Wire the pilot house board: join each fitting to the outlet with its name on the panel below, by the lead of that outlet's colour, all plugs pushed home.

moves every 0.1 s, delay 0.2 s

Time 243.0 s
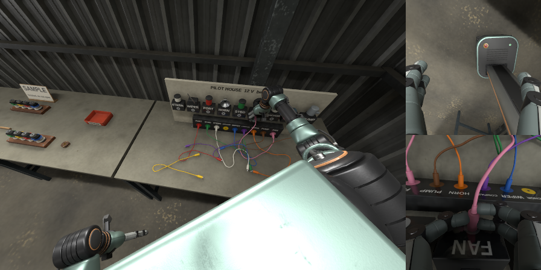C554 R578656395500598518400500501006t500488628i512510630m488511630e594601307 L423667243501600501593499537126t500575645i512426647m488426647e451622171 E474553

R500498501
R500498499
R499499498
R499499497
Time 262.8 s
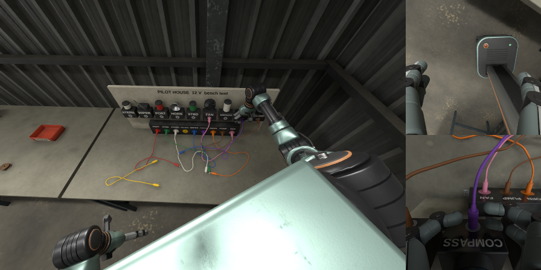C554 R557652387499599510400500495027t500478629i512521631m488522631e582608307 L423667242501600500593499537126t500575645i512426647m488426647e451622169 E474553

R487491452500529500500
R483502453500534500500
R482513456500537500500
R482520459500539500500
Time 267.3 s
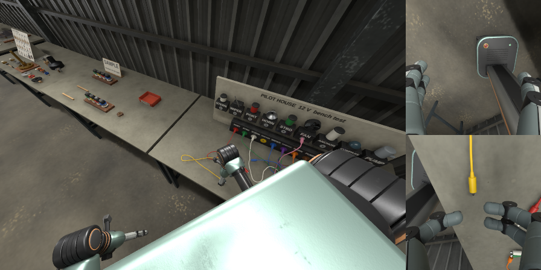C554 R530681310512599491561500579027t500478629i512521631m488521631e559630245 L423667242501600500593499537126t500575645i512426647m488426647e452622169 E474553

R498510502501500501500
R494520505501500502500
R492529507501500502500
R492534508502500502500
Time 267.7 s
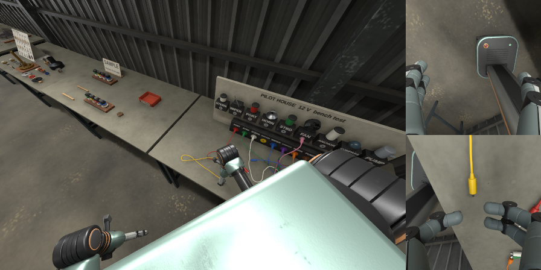C554 R529683311511599492561500579027t500478629i512521631m488522631e558630245 L423667242501600500593499537126t500575645i512426647m488426647e451622170 E474553

R495530505
R498522501501500501500
R500514499
R500508499t500505500i500495500m500495500
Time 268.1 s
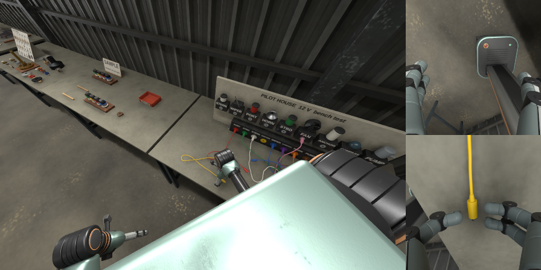C554 R526696313509599493561500579027t500478629i512521631m488522631e557630247 L423667242501600500593499537126t500575645i512426647m488426647e451622169 E474553

Rt500506500
Ri500495500m500495500
R501500499t500503500i500495500m500495500
Rt500502500i500495500m500495500
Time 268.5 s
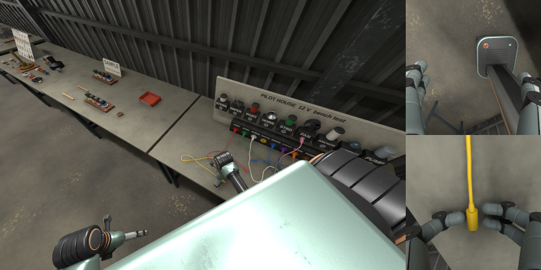C554 R526700314508599494561500579020t500481630i512518631m488518631e556630247 L423667242501600500593499537126t500575645i512426647m488426647e451622170 E474553

Rt500503500i500495500m500495500
Rt500499500i500495500m500494500
Rt500504497i500497498m500496497
Rt500514491i500490494m500490493
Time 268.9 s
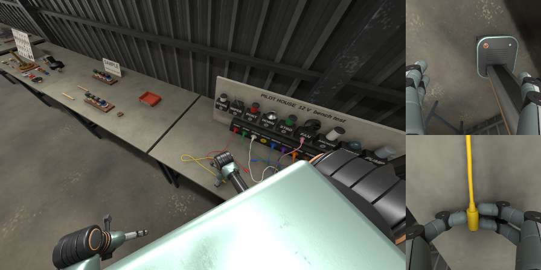C554 R526700314508599494561500579012t500484630i512513631m488513631e556630247 L423667242501600500593499537126t500575645i512426647m488426647e451622170 E474553

Rt500522483i500484489m500484488
Rt500523482i500482488m500482488
R500496500t500520486i500483490m500483491
R500491500t500517489i500485492m500485492
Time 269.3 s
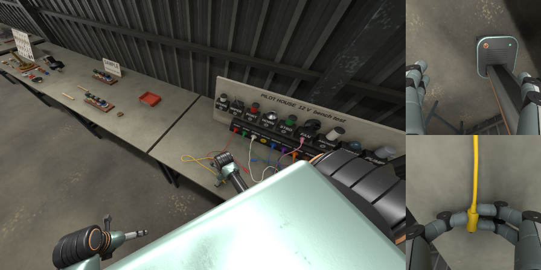C554 R526700313508599493561500579007t500487628i512511629m488511629e556630247 L423667242501600500593499537126t500575645i512426647m488426647e451622170 E474553

R500485499m500485492
R500480499500499500500t500517489
R500478499500497500500
R501478500500493501500
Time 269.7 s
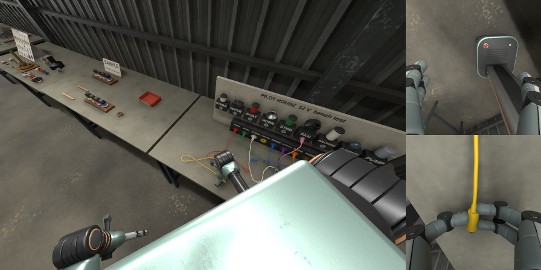C554 R526697313508599494561500579007t500487628i512511630m488511630e557630247 L423667242501600500593499537126t500575645i512426647m488426647e451622169 E474553

R501481500500483501500
R501484500500473502500
R500487499499471502500
R500488499500473502500
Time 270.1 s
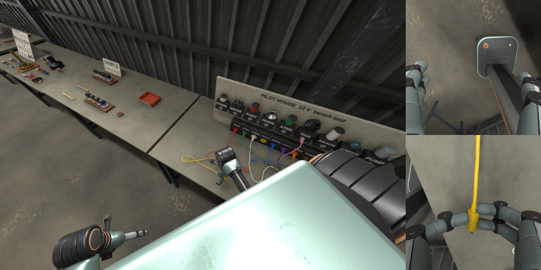C554 R526688314508600495550500586007t500487628i512511630m488511630e557630245 L423667242501600500593499537126t500575645i512426647m488426647e451622170 E474553

R500489499500478501500
R500491500499483501500
R500494500499491501500m500484491
R501498500500497500500t500518488i500486492
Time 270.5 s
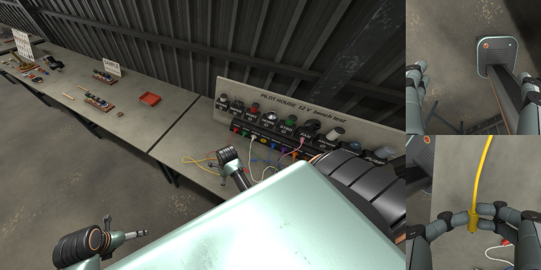C554 R526683313507600497514502599006t500487629i512510630m488511630e557630244 L423667242501600500593499537126t500575645i512426647m488426647e451622170 E474553

hold
Rt500519487i500485491m500483490
hold
R500499500t500520486i500484490m500481490
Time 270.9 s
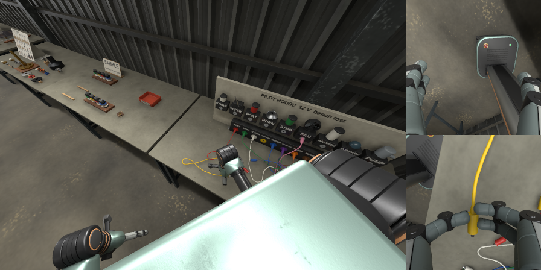C554 R526682313507600497505502600006t500487629i512509630m488511630e557630244 L423667242501600500593499537126t500575645i512426647m488426647e451622169 E474553

hold
R499499500t500521484i500483489m500480488
Rt500522483i500482488
Rm500479487
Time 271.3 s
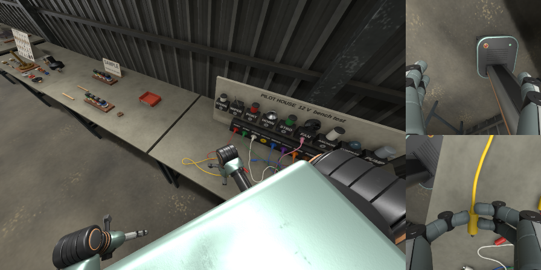C554 R526681314507600497505502600006t500487630i512509631m488511631e557630244 L423667242501600500593499537126t500575645i512426647m488426647e451622170 E474553

Rt500523482
Ri500481487m500478486
Rt500524481
Ri500480486
Rt500524480m500477485
Rt500525479i500479485
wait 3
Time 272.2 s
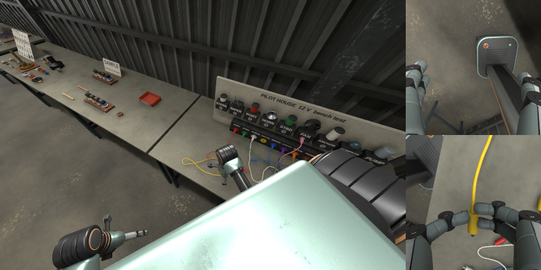C554 R526681314507600497505502600005t500488630i512509631m488511631e557630244 L423667242501600500593499537126t500575645i512426647m488426647e451622170 E474553

Rm500476484
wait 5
R498501515501500502500
R495506528501500503500
R495521529501500504500
R496536522502500505500
R499538511502500504500
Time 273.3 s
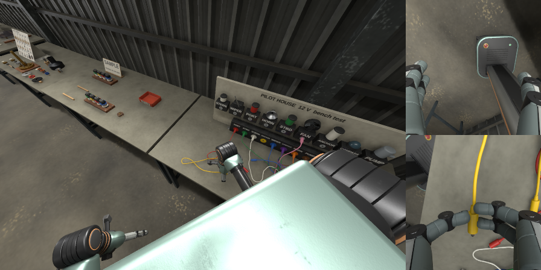C554 R525683320505600498505502600005t500488630i512508631m488511631e558631251 L423667243501600500593499537126t500575645i512426647m488426647e451622170 E474553

R500529502
R500517498
R500508498
Rt500518486i500486490m500484489
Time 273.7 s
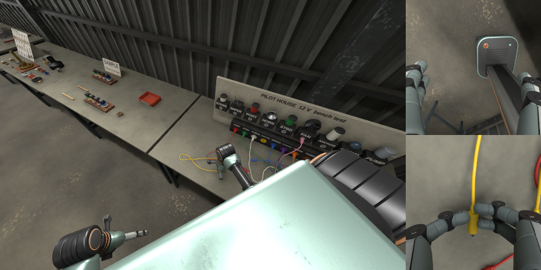C554 R523697325500600499505501600005t500488630i512508631m488511631e559631255 L423667242501600500593499537126t500575645i512426647m488426647e451622169 E474553

Rt500503496i500501496m500498496
Rt500492499i500511499m500509499
Rt500490500i500513500m500511500
Rt500489501i500511501m500510500
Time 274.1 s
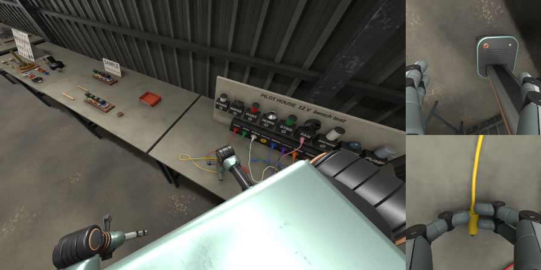C554 R523699325500600500505500600006t500487630i512509631m488511631e559631255 L423667242501600500593499537126t500575645i512426647m488426647e451622169 E474553

Rt500495501i500505501m500504501
Rt500499500m500501500
Rt500501500
hold
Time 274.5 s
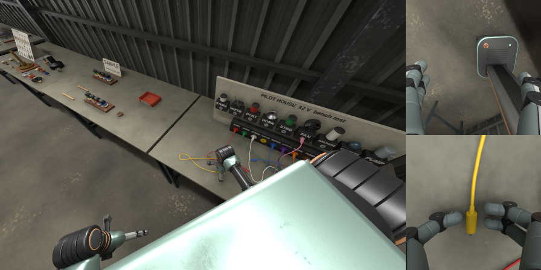C554 R523699325500600500505500600028t500477630i512521630m488522631e559631255 L423667242501600500593499537126t500575645i512426647m488426647e451622170 E474553

hold
hold
R502500498500504497500i500499500
R503501497499508494500
